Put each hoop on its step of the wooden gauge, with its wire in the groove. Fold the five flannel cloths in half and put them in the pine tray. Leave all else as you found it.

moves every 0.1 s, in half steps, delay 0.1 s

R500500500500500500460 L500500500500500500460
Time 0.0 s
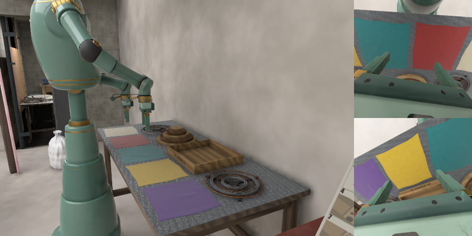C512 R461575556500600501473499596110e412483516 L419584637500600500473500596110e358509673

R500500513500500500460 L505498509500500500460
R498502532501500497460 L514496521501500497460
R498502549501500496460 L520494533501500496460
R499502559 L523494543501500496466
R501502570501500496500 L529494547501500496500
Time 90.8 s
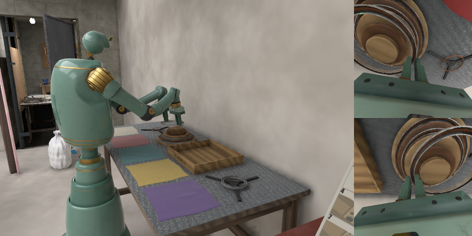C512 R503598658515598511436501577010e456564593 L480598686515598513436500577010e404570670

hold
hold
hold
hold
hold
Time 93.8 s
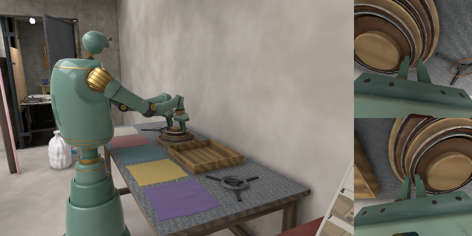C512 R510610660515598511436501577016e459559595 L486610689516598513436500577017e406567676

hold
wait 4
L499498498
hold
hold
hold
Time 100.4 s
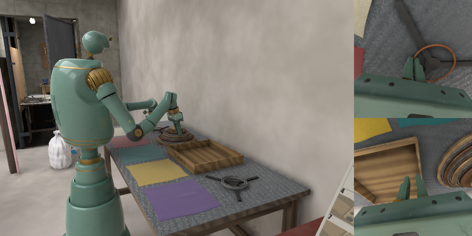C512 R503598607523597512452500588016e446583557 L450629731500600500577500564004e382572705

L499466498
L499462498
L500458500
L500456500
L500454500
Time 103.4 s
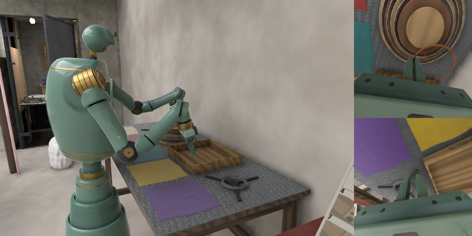C512 R519598519525597506478500598016e450583490 L503600653500600501592500540004e433567652

L498500505497500499500 B501490493
B503491493
B507482485
B511470475
B516458466
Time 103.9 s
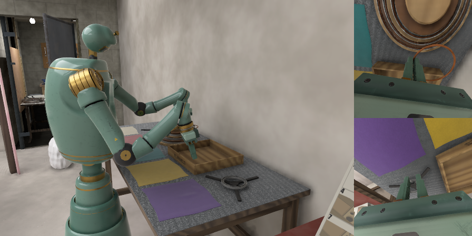C512 R520597506526597504483501599016e451583479 L511600640501600499593500536004e440567642

B519449459
B520444454
B521442452
B521442452
B519447456
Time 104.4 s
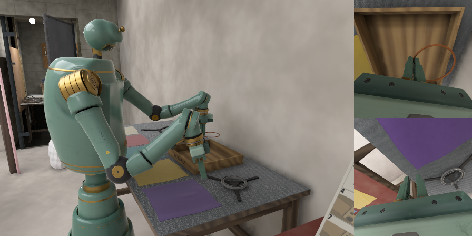C512 R526598458526597500499500600016e453583445 L539600592500600500598500520004e468567608

B517454462
B514463470
B510475480
R499498503 B505489491
hold
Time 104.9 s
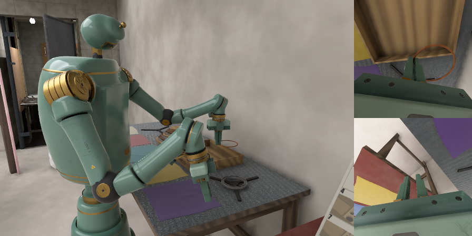C512 R526598424526597498510500599016e451583418 L553600556500600500600500509004e486567577

hold
hold
L501500496
hold
hold
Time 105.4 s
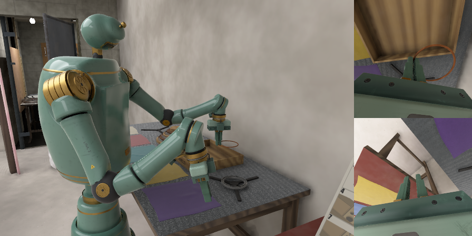C512 R526598425526597497511500599016e451583417 L553600557500600500600500509004e487567576

hold
hold
L499500479e504496499
L500500458e509492497
L499500441
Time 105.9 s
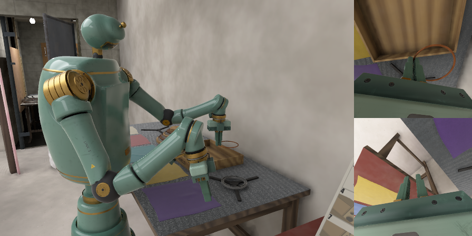C512 R526598425526597497511500599016e451583417 L553600554500600500600500509004e487567576

L498500433
L499502429
L500504426
L499506424
L499508424
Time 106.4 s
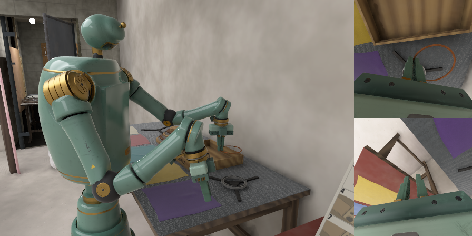C512 R526598425526597497510500599016e451583417 L553601534500600500600500509004e490566566

L499510429
L499510430
L499518437
L499526443
L499538449
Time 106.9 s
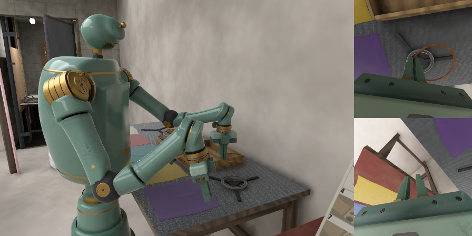C512 R526598425526597497510500599016e451583417 L553605518500600500600500509004e492564556

L500544456
L498546465
L499540473
L499524485
hold
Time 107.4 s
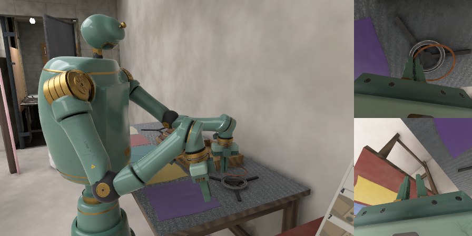C512 R526598425526597497510500599016e451583417 L552616508500600500600500509004e492563548

hold
hold
L497506497
L496514495
L496520495
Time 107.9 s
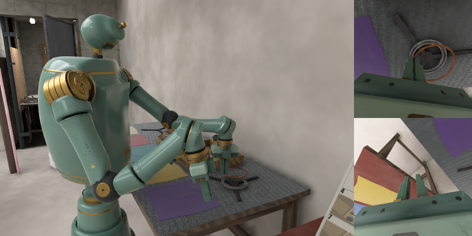C512 R526598425526597497510500599016e451583417 L552617507500600500600500509004e492564548

L496524495
L497526497
L497524499
L501522502
L501518502
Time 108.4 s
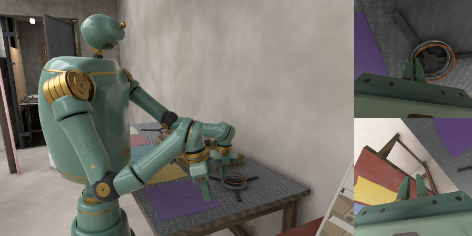C512 R526598425526597497510500599016e451583417 L551624506500600500600500509004e491564547

hold
L500502500
hold
hold
L500500500500500500514
hold
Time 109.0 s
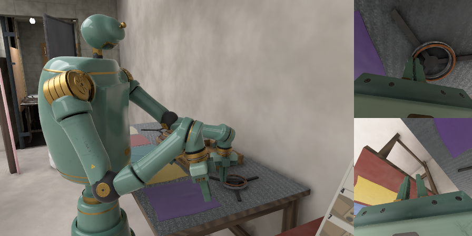C512 R526598425526597497510500599016e451583417 L552626507500600500600500509004e491564547

hold
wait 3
L498504501
L498510501501500502500
hold
hold
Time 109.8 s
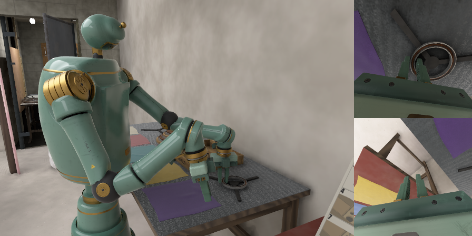C512 R526598425526597497510500599016e451583417 L551627507500600500600500509018e491564546

L500500500
L500500500500500500482
hold
hold
hold
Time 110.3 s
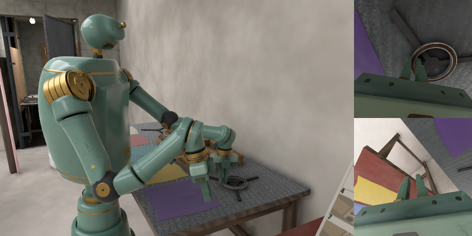C512 R526598425526597497510500599016e451583417 L552627507499600500600501509011e491564546

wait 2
L500490500
L500478500
L500468500
L500464500
L500460500
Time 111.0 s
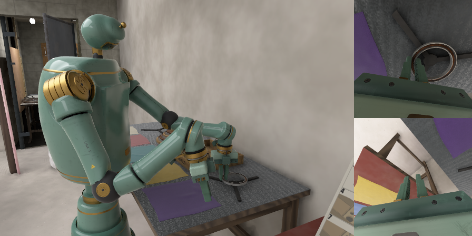C512 R526598425526597497510500599016e451583417 L552622506500600500600500509011e491564546

L498456501
L498456501
L500454500
L500454500
L499456498
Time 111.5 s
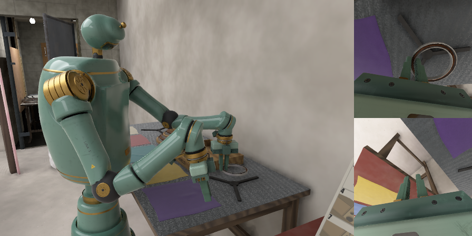C512 R526598425526597497510500599016e451583417 L551609507500600500600500509011e492563547

L499460498
L500460500
L501466502
L500474500
L500484500
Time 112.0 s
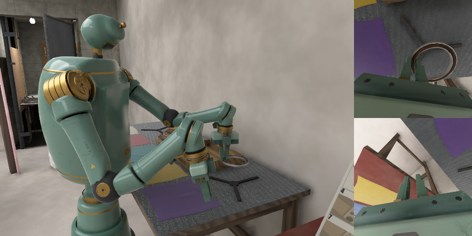C512 R526598425526597497510500599016e451583417 L551601507500600500600500509011e493562547

hold
hold
hold
B500501504
B498504518
B496508535
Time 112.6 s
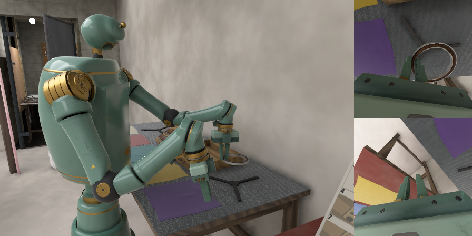C512 R526598425526597497510500599016e451583417 L551599507499600500600501510011e493561547

B495511551
B494513559
B493514563
B494513557
B495510546
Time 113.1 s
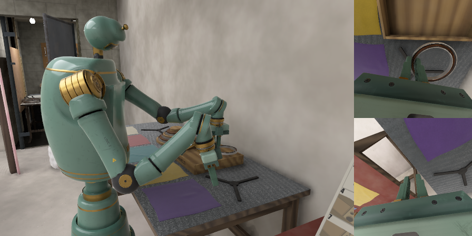C512 R535598453526597502492500600016e463583432 L546600538499600500596501527011e481561567

B497507530
L501500496 B499504516
B500504515
B499507529
B498511546
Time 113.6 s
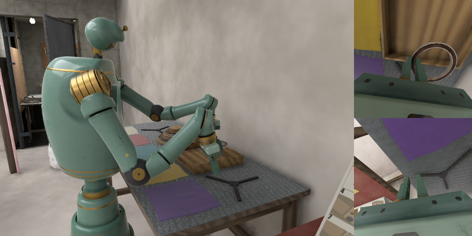C512 R539598472525597505480500598016e471583444 L539600558499600500592501539011e470561580

L498498505499500498500 B498514557
B498515562
B498514559
L499500498 B498512551
B498509536
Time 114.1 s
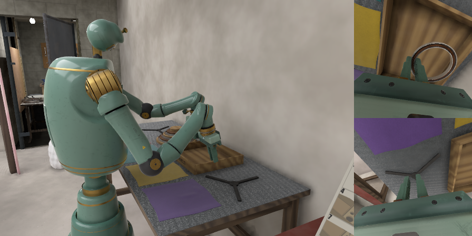C512 R541598507524597510460500592016e480583465 L523600591500600500582500557011e451561598

B499505518
hold
hold
hold
hold
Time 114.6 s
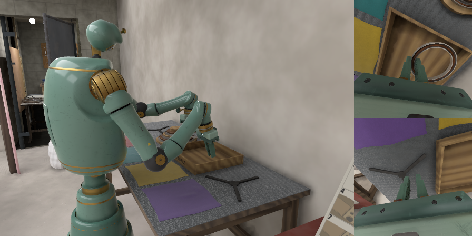C512 R540598515523597511456500590016e481583469 L518600598500600500579500561011e447561601

L490498520
L484500539
L477500555
L473498562
L472498571
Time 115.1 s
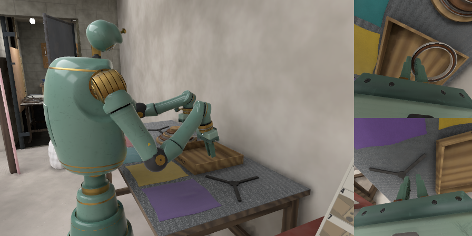C512 R540598515523597511456500590016e481583468 L515600605500600500579500561011e445563605

L469500576
L467500581
L464500586
L464498586
L463498589
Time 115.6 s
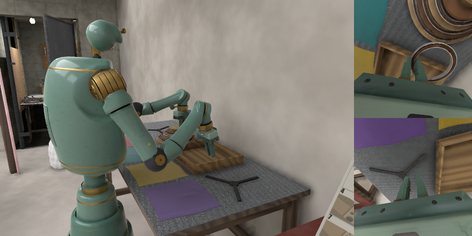C512 R540598515523597511456500590016e481583468 L507600626500600500579500561011e437563616

L463498589
L465498588
L465498584502500499500
L466500579
L469500574
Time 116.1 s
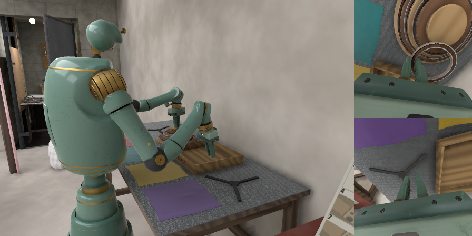C512 R540598515523597511456500590016e481583468 L497600651500600500580500561011e430559628

L472498567
L477498557
L480498547
L488498527
L497498510
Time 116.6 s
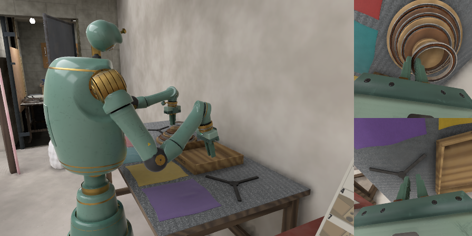C512 R540598515523597511456500590016e481583468 L491600666500600500580500561011e427555632

hold
hold
L492502494
L485506493
L487512492
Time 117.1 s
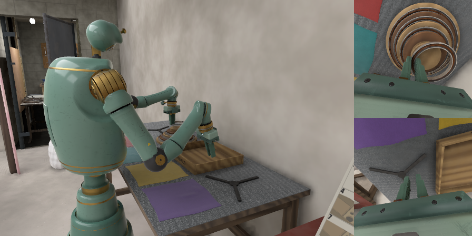C512 R540598515523597511456500590016e481583468 L490600667500600500580500561011e427556633

L491516493
L494518496
L497518499
hold
hold
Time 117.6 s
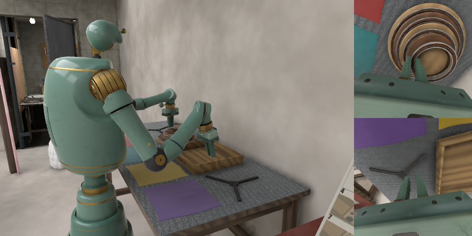C512 R540598515523597511456500590016e481583468 L488604665500600500580500561011e424559632

hold
hold
hold
L498500501
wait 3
L500502500
L500504500
L500506500
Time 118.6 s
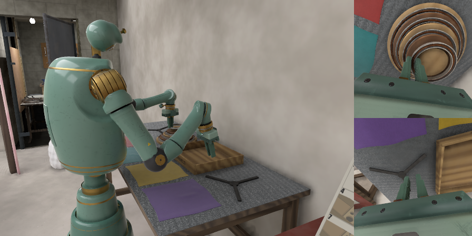C512 R540598515523597511456500590016e481583468 L488605665500600500579500561011e424559632

L499506498
L499504498
L500502500500500500510
L500500500500500500506
hold
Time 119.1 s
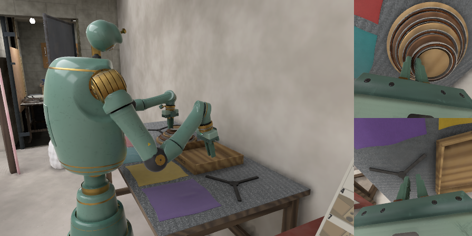C512 R540598515523597511456500590016e481583468 L488606665500600500580500561021e424559632

hold
hold
hold
R498500501498494501500e506496492 L498482501
R497500499498488501500e511494482 L498466501
R495500498498484501500e513492476 L499468498
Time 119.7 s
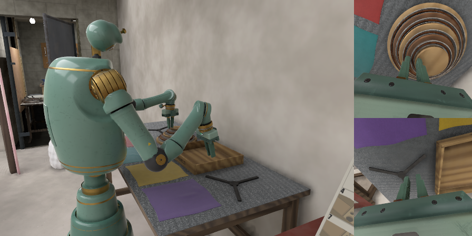C512 R540598515523597511452501588016e482583467 L487603666500600500579500561017e423559633

R493500498496482501500e513490476 L501484496500502500500
R494502500496480501500e516488473 L499494492
R490502501496478501500e518484466 L499498484500504500500
R489502498496478501500e519482464 L497500473e494518489
R487502498496476501529e517482464 L496500463498504501528
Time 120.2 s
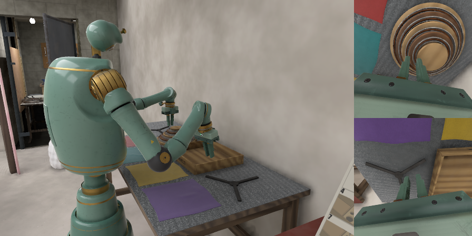C512 R537598515520597512437504577016e486579459 L487601662500600501581499559017e423560632

R483506500497474503500e510490475 L494502451498504501500
R481506500497474503500 L493502443500504500500
R478506499495472504500e504492482 L492502433500504500500
R476506498494472502500e510486475 L491500425500504500500e471508508
R474506498494472502500e505490479 L490502415498504501500e465494523
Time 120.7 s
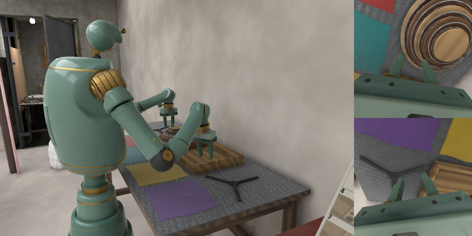C512 R532600515515598512419505559045e488576453 L486601646501600501583499556045e417566630

R471508502496472501500e498498488 L486504410499504503500e472496518
R471508502494470502500e495502491 L484504404498504501500e482504504
R468510500495468504500 L484504400498504501500e489502504
R466510501495468504500 L484504400498504501500e494494508
R466510501494470502500e502496487 L483504402498506501500e501496502
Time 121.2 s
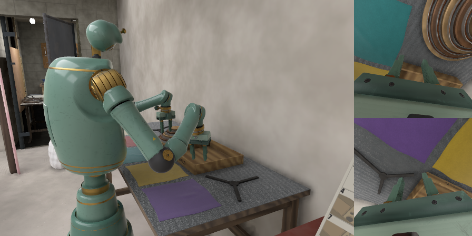C512 R525602515510599511407505537045e488576451 L482602623501600501585499553045e412566632

R466510501494470502500e509488482 L483504407e504504494
R465510502494470502500e506492485 L482504411496504501500e509508489
R463510502495470504500 L481504420498504501500e509508489
R461512503495470504500 L480506429498504501500e509508489
R457514504494470502500 L479510433498504501500e507510485
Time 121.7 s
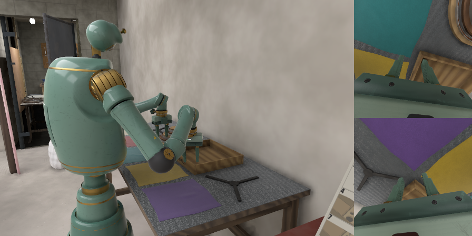C512 R514605516505600508400505506045e488575448 L476603599501600500587499549045e414568630

R454514507496472501500 L480512435e507514483
R450516509496474501500e496502499 L478516438500504500500e506516481
R448516509496474501500e505496496 L477520440e503518478
R450516509494474502500 L477520445498502501500e500520477
R450516509495476504500 L475520447498502501500e498520475
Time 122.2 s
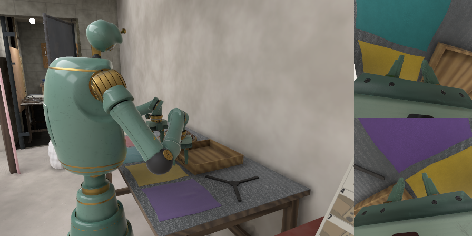C512 R501610518503600504402504481045e486576448 L471607582500600500588500547045e415572625

R449516511497476503500 L477522451500504500500
R451516511497478503500 L477522453
R453514510496480501500 L479520457
R456514509496482501500e499504509 L480518460500502500500
R461512509498482501500e506498506 L482518466
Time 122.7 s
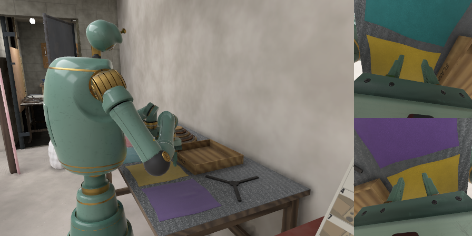C512 R489614521501600501407501462045e484579451 L465613570501600500589499545045e414577619

R468510507498486501500 L485516469
R482506504498492501500 L492508482
R492502501
hold
hold
R501510502 L500510500
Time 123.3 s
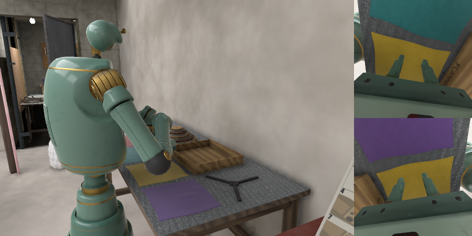C512 R484615522500600500410500456045e484579452 L463615566501600500589499545045e413579617

R499518503 L498520501
R498526505 L497526499e481516483
R499528504 L500530500e481516481
R499532503501500502500 L500534500500502500500e481514483
R499534503 L498534501e482512485
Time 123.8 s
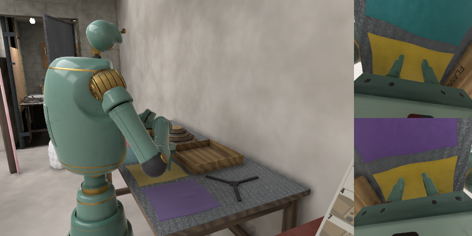C512 R484620523500600500410500456045e481581452 L462620566500600500589500545045e409581614

R499534503 L497534499500500500500
R501530502 L500532500
R500528500 L500528500
R499522498 L500522500
R499512498
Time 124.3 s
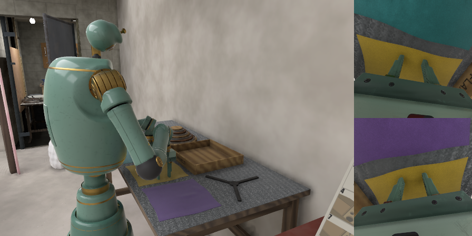C512 R484629523499600500410499456045e477583452 L462629566500600500590500544045e406584611

R499508498500498500500 L500508500
hold
hold
R499508498500500500490 L500508500498500501491
R499508498500500500490
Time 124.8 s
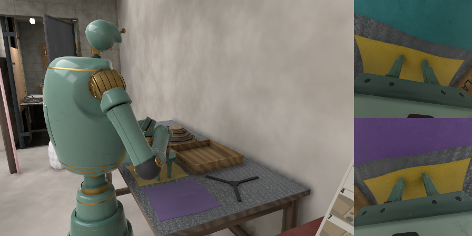C512 R484630523500600500410500456045e476583452 L462630566500600500590500544045e406584611

R499508498498500501497 L497508499
L497508499
R500508500500500500493 L497508499501500502494
hold
hold
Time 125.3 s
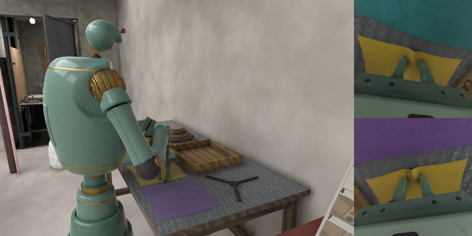C512 R484630523500600500410500456031e476583452 L462630566500600500590500544032e406584611

hold
R500508500501500502493 L498508501498500501491
hold
R499508498500500500492 L498508501498500501493
hold
R499508498498500501492 L498508501501500502493
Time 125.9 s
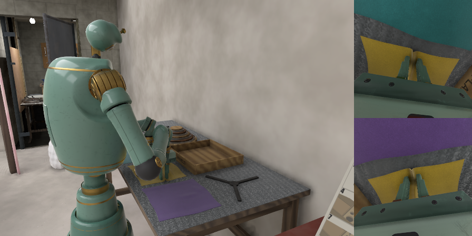C512 R484630523500600501410500456018e476583452 L463630566500600500590500544018e405584611

hold
R501508497500500500496 L498508501501500502495
hold
R499508498
hold
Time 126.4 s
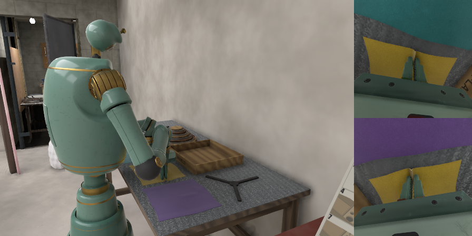C512 R484630523500600501410501455006e476583451 L463630566500600500590500544006e406584611

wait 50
R500496500 L498494501
R502482499500500500500 L500482500500498500500
R503468501501500497495 L503468501501498497495
R503460501501500497500 L503460501501500496500
R501458502501500497500e512494504 L503458501
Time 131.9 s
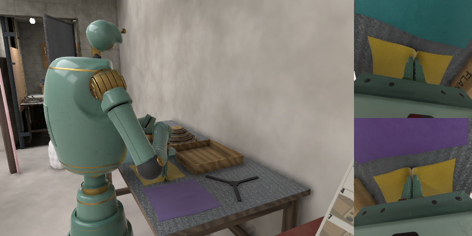C512 R484624523501600501410502455002e478582452 L463624566502600501590498545002e407583612

R503454503503500497500e515492506 L504454501501500497500
R506450504505500490500e518490504 L507450502506500492500
R508448506507500485500 L508446506509500484500
R509444507509500482500 L511442507511500482500e536464538
R512440511510500480500e551468506 L511440509510500480500e549446549
